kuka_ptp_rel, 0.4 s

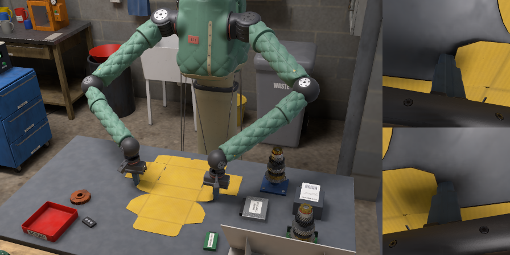R joints 58 34 -82 86 65 -76 52, 803 -142 834, 0 5 -100, 1 -100 -5, 0. L joints 71 43 -102 88 77 -63 50, 797 253 835, 0 -5 -100, 2 -100 5, 0. Torso joints 863. Base. Camera 2141 638 2032, -81 -29 -51, -32 95 -4

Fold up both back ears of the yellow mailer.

R: PTP_REL {A1 -3.21, A2 2.72, A3 5.95, A4 0.96, A5 10.47, A6 8.18, A7 -7.59}
L: PTP_REL {A1 -3.92, A2 3.56, A3 6.92, A4 0.27, A5 11.91, A6 7.13, A7 -10.72}
